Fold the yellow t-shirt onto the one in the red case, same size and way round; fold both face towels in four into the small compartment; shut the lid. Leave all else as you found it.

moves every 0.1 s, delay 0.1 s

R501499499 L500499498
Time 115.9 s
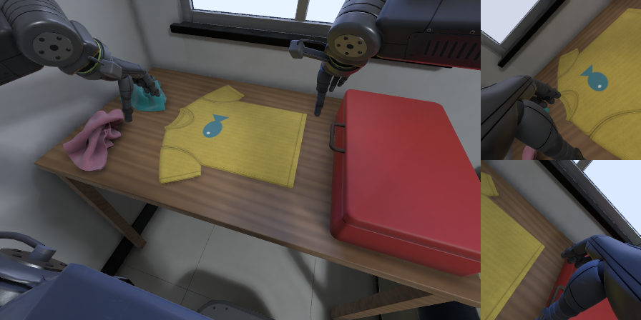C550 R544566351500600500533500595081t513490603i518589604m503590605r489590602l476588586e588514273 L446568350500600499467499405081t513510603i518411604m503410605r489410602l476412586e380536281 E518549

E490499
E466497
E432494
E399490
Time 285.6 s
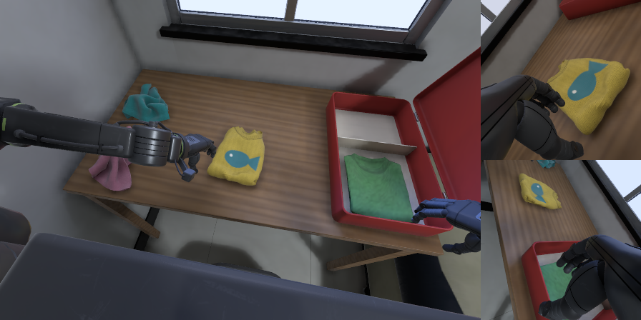C558 R592604273499600500451500587050t512508604i518571605m503570605r489571603l477573592e611557180 L474623326500600500441500419052t512493605i518428605m503428605r489428602l477426592e390551299 E510558

hold
R495500509t500499500m500501500 L499500499500500499500
R490500520500502500500i500501500r500501500l500501500 L500501500t500501500i500499500m500499500r500499500
R483501535500503499500 L500501501499500499500
R478502545500505499500t500498500i500502500m500502500r500502500 L501502502499501498500
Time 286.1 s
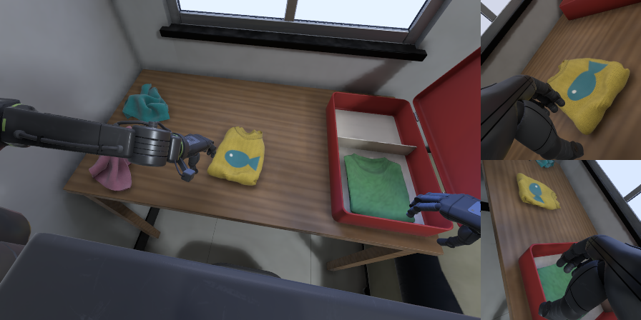C558 R590604277499600500452500588051t512507604i518571605m503571605r489572603l476574592e613557184 L474623326500600500442500419053t512493605i518428605m503428605r489428602l477426592e390551299 E510558

R472504551501506499500 L501502502499501498500
R466505550501507500500l501501500 L501503502499501498500
R460508545501508500500 L501502502499500498500
R455509540501510500500 L501502502499500498500
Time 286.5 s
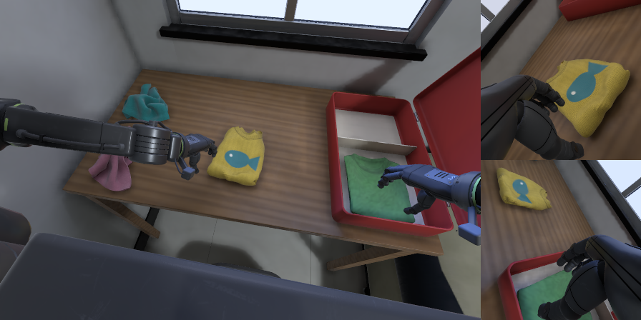C559 R581606294500600499458501591054t512506604i518573605m503573605r489573603l477575592e624552205 L475624327502600498441500419054t512494605i518428605m503427605r489427602l477426592e390551298 E510558

R450512535501511500500e506488584 L501503502499500498500
R447513531501511500500e497490586 L500503502499500498500
R446514528501511500500e488495589 L501503502498500498500
R446514526502511500500e480499586 L500503502498500498500
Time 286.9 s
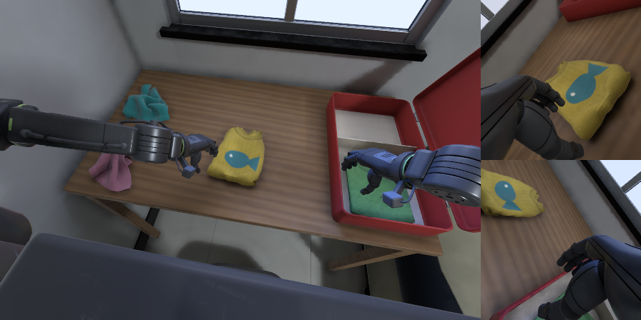C559 R564611307501600499470501595054t512506604i518573605m503573605r489573603l478574592e627549234 L475625328505600497441500419054t512494605i518427605m503427605r489427602l477426592e390552299 E510558

R447514524502512501500 L501503502
R449515522501512501500 L501504503499500498500
R451516518501511501500 L502505503
R454517515501511501500 L502505503499500498500
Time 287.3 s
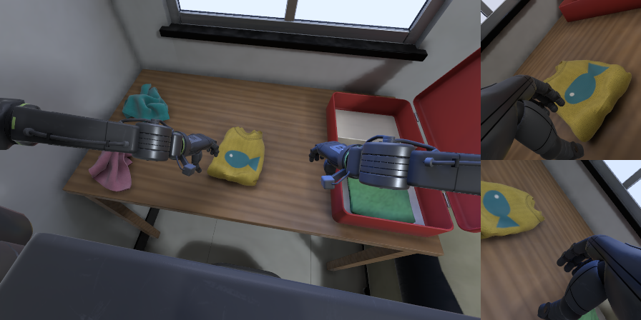C559 R547616316500600499484501599054t512506604i518573605m503573605r489573603l478574592e620549262 L476627328507600495441500419054t512494605i518427605m503427605r489427602l477426592e391552299 E510558

R457517511501510501500 L502506503499500498500
R459518509501510501500e461518542 L502506503499500498500
R461518506501509501500e457509540 L502507502499500498500
R463518505501509501500e455501538 L502507503499500498500
